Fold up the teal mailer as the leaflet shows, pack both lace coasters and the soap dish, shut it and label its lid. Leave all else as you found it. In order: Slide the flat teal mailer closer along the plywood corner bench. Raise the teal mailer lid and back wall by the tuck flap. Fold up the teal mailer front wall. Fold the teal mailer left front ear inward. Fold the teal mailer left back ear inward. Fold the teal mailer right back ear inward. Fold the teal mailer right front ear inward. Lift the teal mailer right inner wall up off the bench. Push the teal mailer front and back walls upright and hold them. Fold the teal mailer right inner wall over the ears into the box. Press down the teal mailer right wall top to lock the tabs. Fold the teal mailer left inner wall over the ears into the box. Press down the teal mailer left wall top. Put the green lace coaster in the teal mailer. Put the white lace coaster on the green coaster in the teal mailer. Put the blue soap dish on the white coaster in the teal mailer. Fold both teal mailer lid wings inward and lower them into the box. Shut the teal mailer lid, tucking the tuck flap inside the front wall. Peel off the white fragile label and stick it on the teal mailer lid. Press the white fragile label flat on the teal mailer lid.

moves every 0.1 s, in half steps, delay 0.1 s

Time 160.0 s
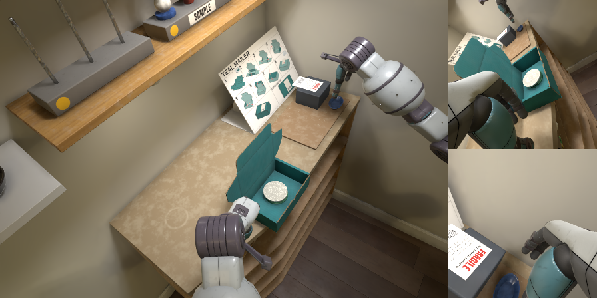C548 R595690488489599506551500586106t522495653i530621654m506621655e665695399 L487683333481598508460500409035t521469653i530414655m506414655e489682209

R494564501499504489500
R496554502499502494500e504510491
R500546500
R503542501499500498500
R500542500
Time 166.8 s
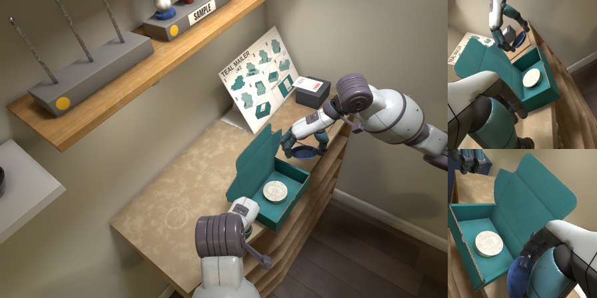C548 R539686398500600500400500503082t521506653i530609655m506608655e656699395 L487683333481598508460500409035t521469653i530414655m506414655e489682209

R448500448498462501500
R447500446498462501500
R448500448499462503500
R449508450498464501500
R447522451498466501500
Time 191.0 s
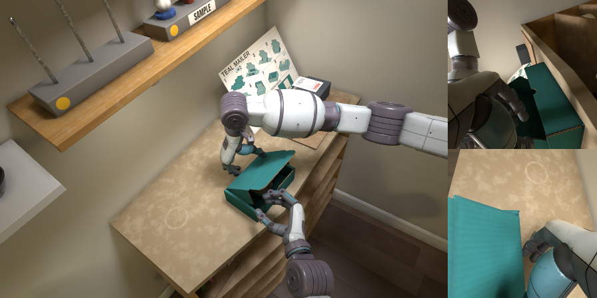C548 R495695401552584515417554487091t521502653i530614654m506613655e598657396 L506690355429524566435512425027t522468653i530421654m505420654e523713193

Rt501501500 L559464487511490483500i500504500m500505500
L540470504513486477500t500496500i500504500m500505500
L524476515516482474500t500496500i500504500m500505500
L515480519516482474500i500504500m500505500
L514482518516482474500t499496500i500505500m500505500
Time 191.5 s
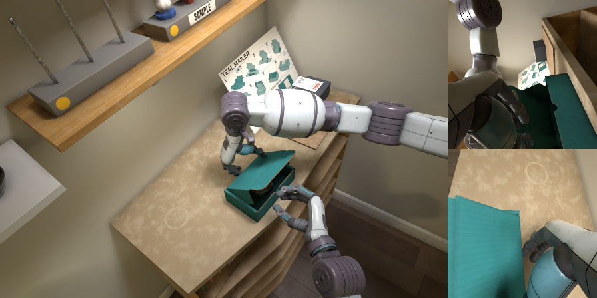C548 R495695401552584515417554487091t521503653i530614654m506613655e598657396 L518683354427531560449533421013t522461653i530427654m505429654e545730205

L514480518516482474500t499496500i500505500m500505500
Rt501501501 L512480519517484476500t500496500i500505500m500505500
L513480520517484476500t500496500i500505500e589530566
L512482519516482474500t500496500i500504500e574522563
Rt502500500 L512482519516482474500t500496500e560514559
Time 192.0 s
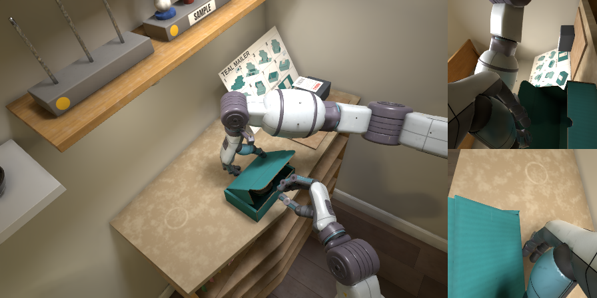C548 R495695401552584515417554487090t521503654i530614654m506613655e598657396 L521678359427541554472555421001t521456653i530434655m505435654e569739224

L512480519517484473500t500496500e555510557
L512480519517484473500t500496500e553506558
L512480519516482474500t500496500e550504557
L512482519516482474500t500499500i500502500m500501500e548500556
L512482519516484474500t501491497i499507497m501503498e545498556
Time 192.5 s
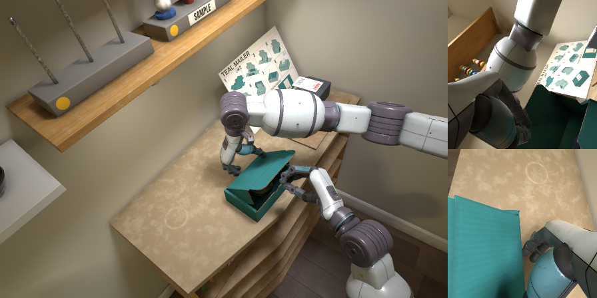C548 R495695401553584515417554487090t521503654i530614654m506613655e598657396 L524673364431552550501570429000t521451653i530435655m505436654e583741240

L510482519517484476500t502483493i499513494m501506497e540496556
L510480519516482474500t502481492i499513494m501506497e536494556
L511480517516482474500t502489496i500508497m500502499e533490555
L511480517516484474500t501498499i500503499m500499501e530488552
Rt501500499 L511482517514484475500t500501500i500501500m499498501e525488552
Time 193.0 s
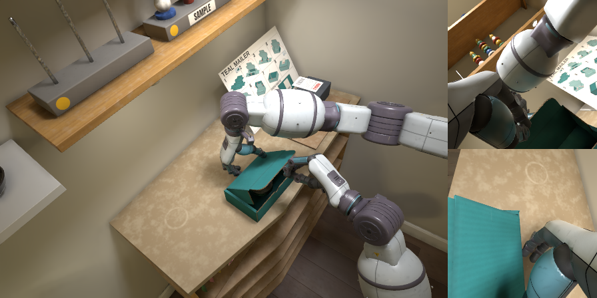C548 R495695401552584515417554487091t522503653i530614654m506613655e598657396 L527668369437561548530576443000t521448652i530436654m506439653e592739255

L509482518514484475500m500498501e519488553
L509484518515484476500e513488547
L507488510510490485500e508492528
Le503496510
Rt501501501
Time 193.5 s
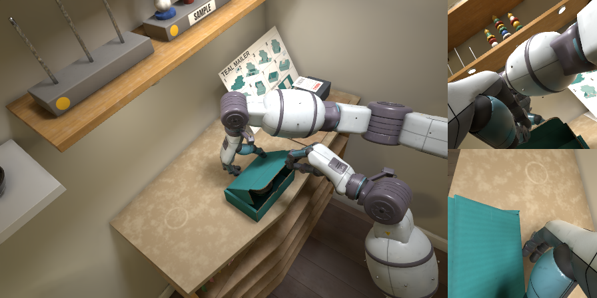C548 R495695401552584515417554487091t522502652i530614654m506613655e598657396 L530665373444567549551574456000t521451652i530436655m506437654e595736264

hold
Rt501501501 L496502502
L483504502500506500500e445504486
L469506501500512500500e399506471
R500502500e505494504 L467510502t501498500i500502499e409502473
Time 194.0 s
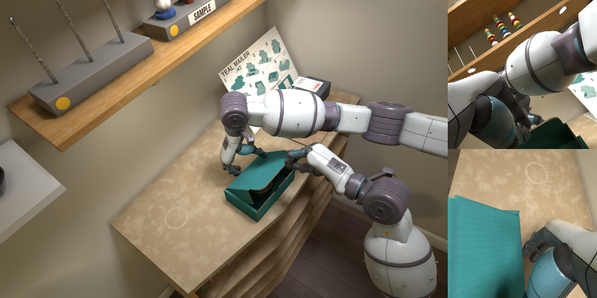C548 R495695401552584515417554487090t522503653i530614654m506613655e598657396 L528665373445567550549575455000t521451652i530436655m506437654e584737261

R502502499502500499500e505486509 L480514506500504500500e441500477
Re505484509 L501518502501502502500e456502467
R507500501499500498500 L511524492504500503500e456506451
R504500500e502492504 L511530490505500504500i500504499m500502500e455506440
R502500499499500498500t499500500 L509532491505500506500e454502438
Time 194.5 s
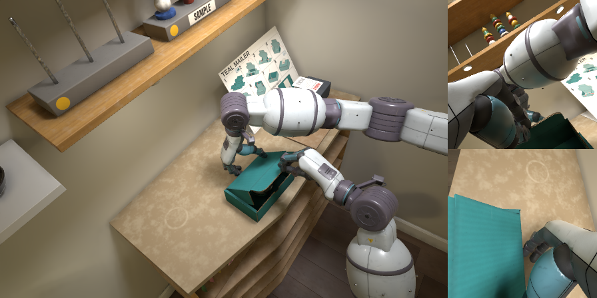C548 R496695401553583516418555487091t522503653i530615654m506613655e599654398 L526670372445565553547576455000t521451653i530436655m506436654e571738250

Ri500498501 L507534492508500507500e455500436
Ri500497501 L503536494509500509500t501495499i499505499e455500436
L501538497510500511500e459496438
Ri501496501 L498540501510502511500e480498445
Ri502494501 L494542505509502509500e503502453
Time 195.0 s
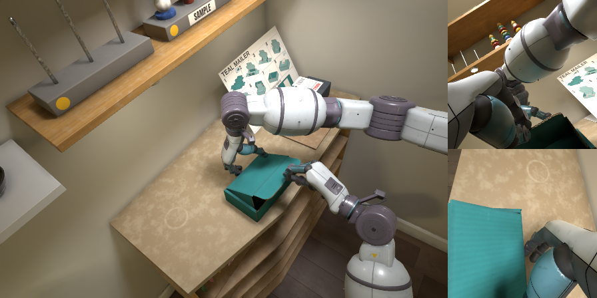C548 R496695401554583516418555487092t521503653i528617654m506613655e599653398 L528678370440555558540583461000t521452653i530437655m506439653e561738234

L490542507509500509500e512504462
Ri504491501 L488538511508500507500
Ri504489501 L482540514505500506500
Ri504487501 L477536517
Ri505486501 L476532519497500499500
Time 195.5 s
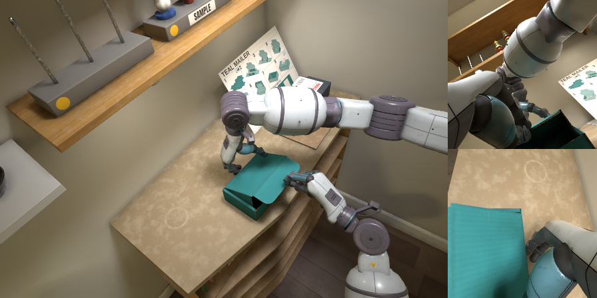C548 R496695401553583516417555489093t521503653i527619654m506613655e599654398 L527686372437547562534588467000t521452654i529440654m506438654e564738227

R505502497498496496500i505487501 L478526518491500491500
L482520516488500486500t501495499i500498500m500499500
L488510511490500489500
Lt502494498i500499499
Ri500494501 Li500500499
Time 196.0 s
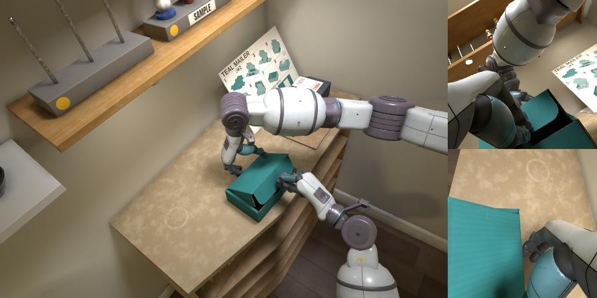C548 R496695401554583516418556487089t521503653i532611655m506613655e599654398 L523692375441556558540583461000t520453654i529440654m506438654e562738231

Lt502492498i500500499
Ri499495501 Lt502490497i500502498m500501499
Lt503489497
Ri499496500 Lm500501500
Ri500497500 Lt503492498i500500499m500500501
Ri500498500 Lt502497499i501497500m500499501
Li501496501m500498501
Ri500499500 Lt501498499
Lt501497499
Ri500499500 Li500496500m500499500
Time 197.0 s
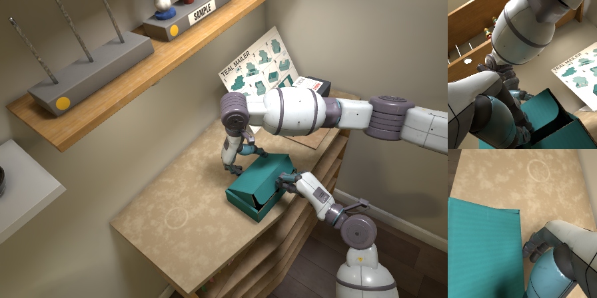C548 R496695401554583516418556487089t521503653i530611654m506613655e599654398 L523692375441556558540583460000t519453653i530440654m506437654e562738230

Ri500500499 Lt501496498i500496500
Li501496500
Li501496500
R500500500500502500500i500501500 L497500504499500498500i501496500
R503500501499506503500 L496498505495500494500i500496500e486496512
R504502500499506503500i500501501 L494498505491502491500i500496500
L494500505492502493500i500496500
L492504506492500493500i501496500
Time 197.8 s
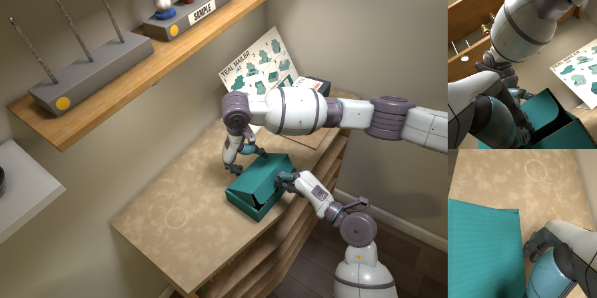C548 R497695401553583514417555490090t521503653i530614654m506613655e600654399 L522692375444561556543579457000t519453653i530440654m506437653e558737233

R502502499501500502500 L490508507491498491500i501496500
R502502499499502503500 L491508509490498489500i501495500e483496524
R503502501499502503500 L491504509489500488500e469490527
R502502499499504503500 L490502507487500489500e462486527
R504504498498504505500i501498500 L494504505490500489500i500498500e461484520
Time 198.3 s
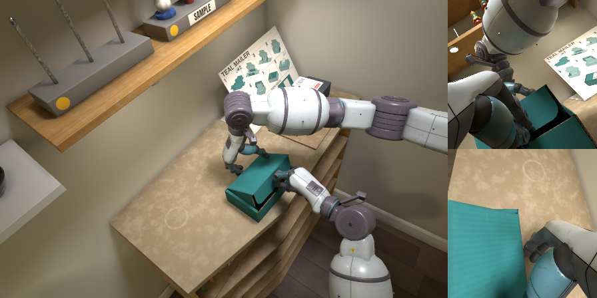C548 R497695401552585513415553491091t521503653i529615655m506613655e602655400 L521693377449570550550571451000t520452652i531437654m506438653e553735239

R505506497497504508500 L496508505494500492500t501498500e470488511
R505504497498504510500i502497500 L496510505495500496500i500501500
R505504497500504509500i502497500 L496508502
R508506498498504510500 L498508501t500497500
R507508496498502510500t502500500i502496501 L500508500
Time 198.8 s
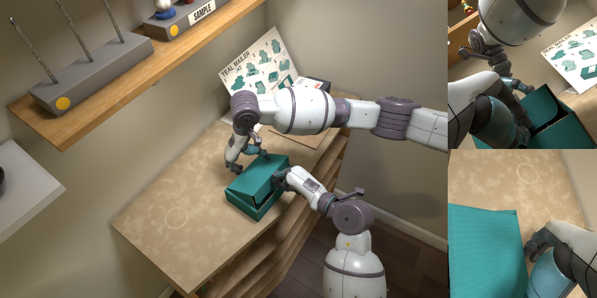C548 R498695400546588510412546495091t520503653i529614654m506613655e607659402 L520695377452574547552567448000t520452652i531436654m506440652e549734240

R506508499498502510500 L502504499i499501500
R506510499498502510500t503500500 L501502497
R508510498498502510500t504501500 L501502497
R507510496498502510500i501497500 L503500496
R505510497497500508500t505501500 L504498498i500502500
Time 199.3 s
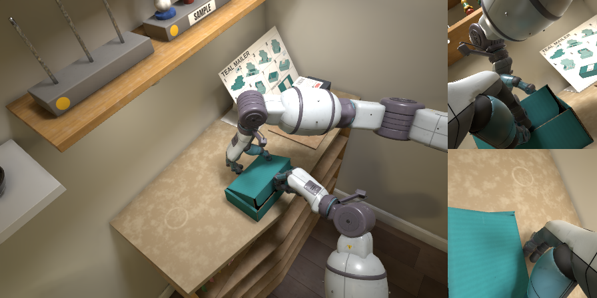C548 R498696400540591509409540498091t519502653i530613655m506613655e611661403 L521696376452574547553567448000t520451653i530436654m506440652e550734238

R506510499497500508500t505502501 L502500499
Rt506502501i501497500 L500500500i500502499
hold
hold
Rt505502501
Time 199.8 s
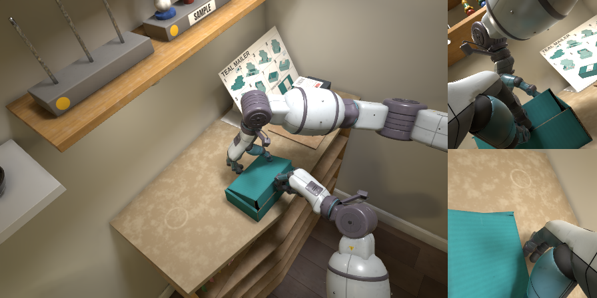C548 R499696400538592508408538498091t520502653i530613655m506613655e612662403 L522696375452574547553567448000t520451653i530437654m506439653e551734238

R504508498500500504500 L500500500
R504510500500502509500t506503501 L504500498
R507512501499504512500 L504500495
R507512501500504513500t505503500 L506500495
R506510499500502513500 L508498494
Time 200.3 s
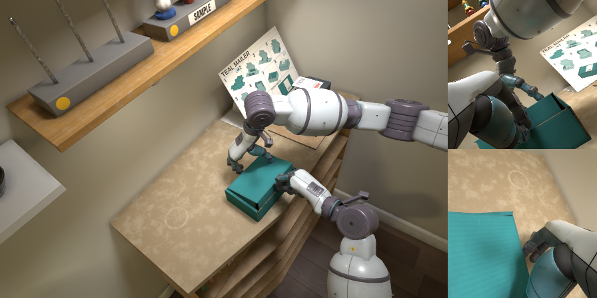C548 R499697400532594508405533500090t522502654i531612655m506613655e616664404 L523696374452574547553567448000t520451653i530436654m506437654e551735237

R506510499500502513500t504503500i500498500 L511496490
R505510497499502512500t503503500i499499500 L513492486
R505510497499500512500 L517484484t500497499
R504510500499500512500t502503500 L518476484e501500502
R504512500499500512500 L519468481e497498508
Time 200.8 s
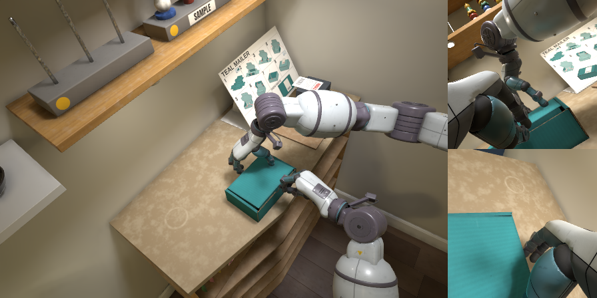C548 R500699400523597507403523500089t523503653i530612654m506613655e623669405 L527692371452574547553567448000t520450653i530436654m506437654e553735236

R502510499501500511500i500500501 L515470485
Rt501503501 L508484494
R502506499499500503500 L502496499
Rt500502501
R500506500i501500499
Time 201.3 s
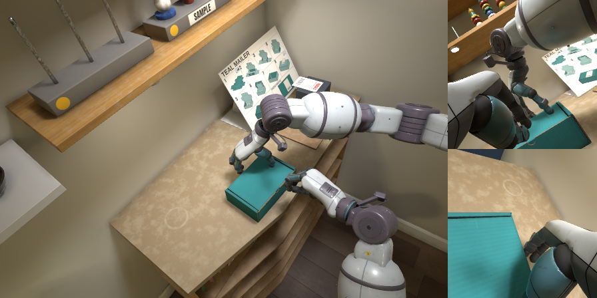C548 R500699400519598507402519500089t523503654i529613655m506613655e625670406 L529688368452574547553567448000t520450653i530436654m506437654e553735238

R502496504499500503500t499504500i500503499m500497500 Lt501498500i500501500m500499501
R505474513499500507500t499507500m500493500 Lt501504501i500496501m500494501
R518448527498498513500t498509500m500490500e533484519 Lt500510501i500489501m500492501
R542430537495498521500t499510500i500501500m500489500 Lt500512501i500488501m500488500
R561430547493502526500t499509500m500489500 L486492491496506497500t500509500i500488500m500490500
R568440552493510526500t500508499m500489500 L453478475490520494500i500494499
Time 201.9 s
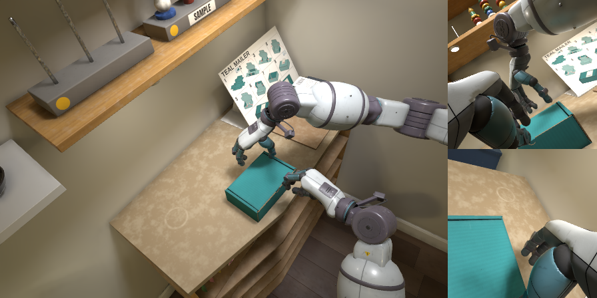C548 R506688406507600505400507499075t522514654i530616654m506602655e638669411 L529688368453575547553567447013t520460654i530426655m506427654e551734237

R562450553499520523500t500508499m500489500 L423464461486530491500e374448449
R549468547502528517500t500508500m500489500 L413460455485534490500t501501500i499500500e358430436
R540482542504532512500t500508500m500495500 L415460459485534490500e366418437
R537490540505534509500t500508500m500495500 L422462468483532489500e376412448
R536494538505536509500t500499500i500496501m500499500 L429464485481532490500
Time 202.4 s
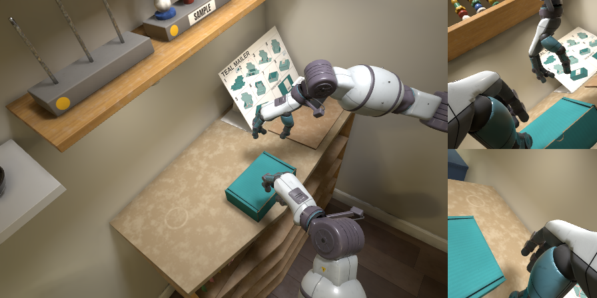C548 R519677420490599506403489522056t522526653i530616654m506588655e657670413 L510679358472583547539555426020t521462653i530422655m506422655e517716222

R533496537505536509500t500502499i500492500m500496499 L436470507477530491500
R532498535505536506500t500498500i500497500m500499500 L440474523476528492500
R530498536505534506500t500502500i500496500 L445476538474526493500
R529496534505534506500i500495500e522502500 L450480547472526494500
R531498533505536506500t500502500i500491500 L455482553472526494500
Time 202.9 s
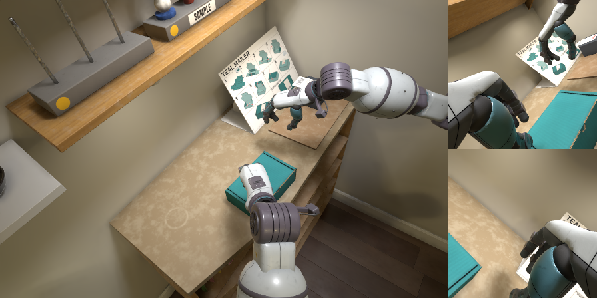C548 R528676430486598514417481552050t522527653i530610655m506585655e665672413 L495672362489594532520534408020t521462654i529422655m506422655e495694230

R532496535508536507500t500502500i500489500 L456482554472524494500
R529496534508534507500t500502500i500489500 L456482554472524494500
R527496535507534505500t500502500i500489500 L457482556473524496500
R526500536507534505500i500489500 L456482554471524497500
R525500539510534506500t500499500i500497500 L467486544478520498500
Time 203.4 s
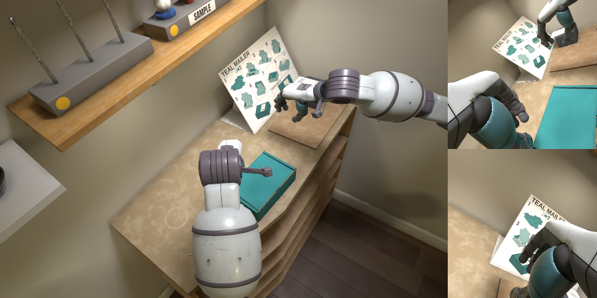C548 R536675441486596524440473575039t522530653i529594655m506585655e668675411 L483668376499600507498507400020t521462654i529422655m506422655e487675255

R523502540512534505500t500504499i500499499m500498499e496504497 L484492522490510498500
R522504538513534504500t500499500i500498500m499500500e492504497 L497498504
R519504540515534503500t500498500i500498500m499500500e487508498
R516510544517532502500t500501500i500497500m500499500
R513514547519532501500t500508499i500495499m501498499
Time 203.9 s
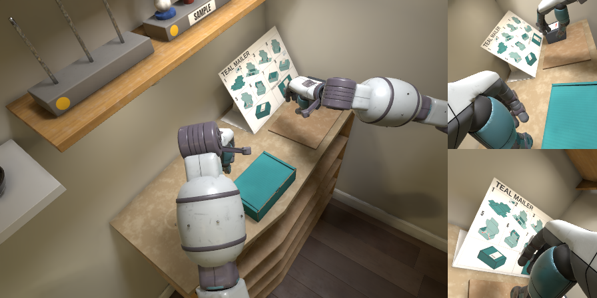C548 R543676452491592538468461586037t522530653i529589655m505585654e665677410 L480666380500600500491500400020t521462654i529422655m506422655e486671260

R510516549521530501500t501512498i500493499m501497499
R507518548522528500500t500498500i500500501m500502500
R505518552524528499500t500495501i500502501m500502501
R500522552528528497500t499493502i500502501e466502495
R498524553527526495500
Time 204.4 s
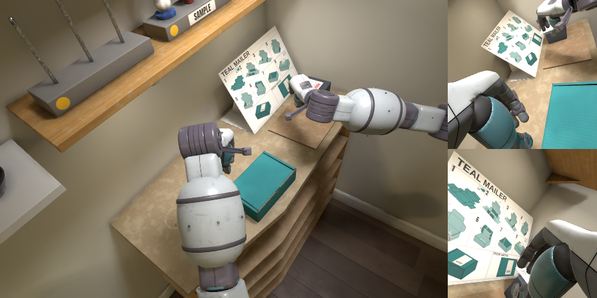C548 R546680467504582556492444582033t522533653i529586655m506585654e658679409 L480666380500600500491500400020t521462654i529422655m506422655e486671260

R497524554527524495500
R497528554527524495500
R497528554529524494500
R497526554529524494500
R497526554528524497500
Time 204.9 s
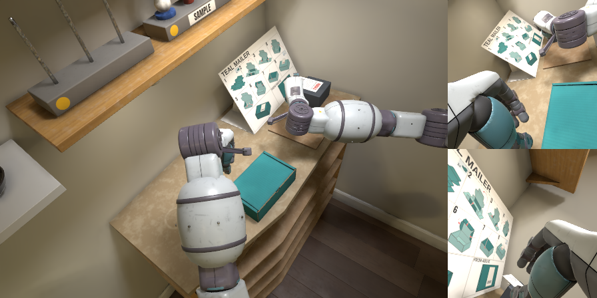C548 R546686483522565572507425566034t521531654i529586655m506585655e645681406 L480666380500600500491500400020t521462654i529422655m506422655e486671260

R496528556528524497500e433496488
R496528556527524495500e425492485
R497520547521520496500e434492485
R498510522511510499500
R500502504
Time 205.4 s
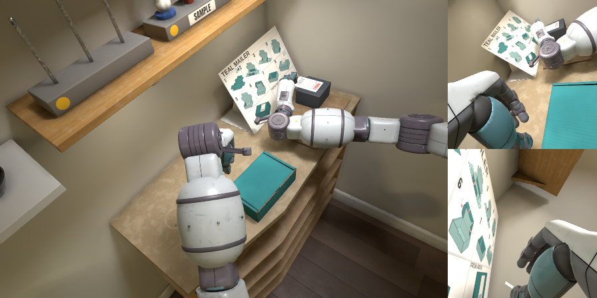C548 R546691497540547578516412545034t521531654i529586655m506585655e629680402 L480666380500600500491500400020t521462654i529422655m506422655e486671260

hold
hold
hold
R498502501
R498502501 L498502501
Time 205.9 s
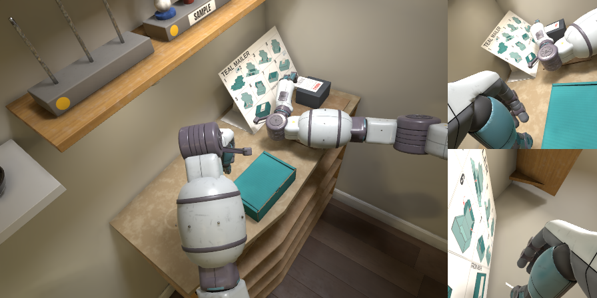C548 R546691497540547579516412544034t521531654i529586655m506585655e629680402 L480666380500600500491500400020t521462654i529422655m506422655e486671260

hold
L500502500
hold
hold
R508514516
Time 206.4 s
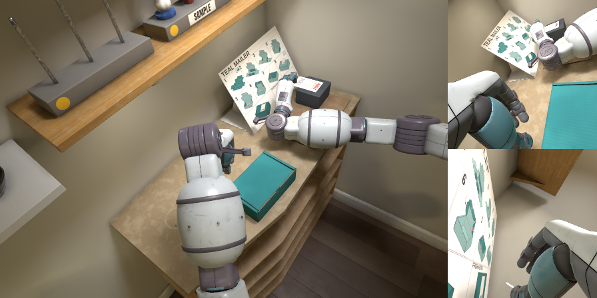C548 R546691497540547579516412544034t521531654i529586655m506585655e629680402 L480667380500600500491500400020t521462653i529422655m506422655e486672260

R518528531499500498500
R523528535 L500500500
R520516535
R518506534
R513502529
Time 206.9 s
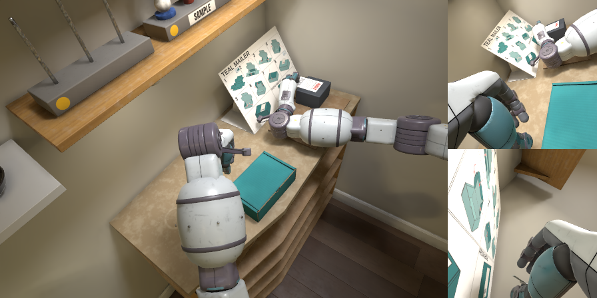C548 R551697506541547578516412545034t521531654i529586655m506585655e630680402 L480667380500600500491500400020t521462654i529422655m506422655e486672260

R507500517
R503500505
hold
hold
hold
hold
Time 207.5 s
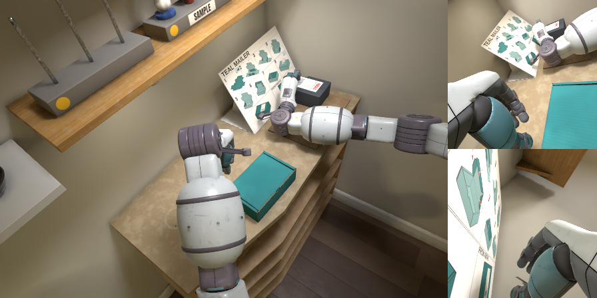C548 R552697508540547578516412545034t521531654i529586655m506585655e630680403 L480667380500600500491500400020t521462653i529422655m506422655e486672260

hold
R502498499
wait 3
Rt500506500i500495500m500496500
Rt500507500i500494500m500495500
Rt500507500i500493500m500495500
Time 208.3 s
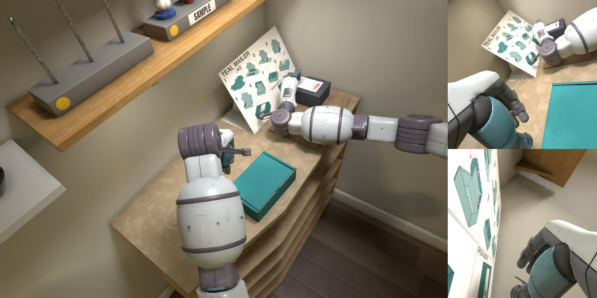C548 R552697508540547578516412545027t521535654i529582655m506582655e630680403 L480667380500600500491500400020t521462654i529422655m506422655e486672260

Rt500506500i500493500m500495500
Rt500505500i500493500m500495500
Rt500505500i500493500m500495500
Rt500505500i500493500m500495500
Rt500505500i500493500m500495500
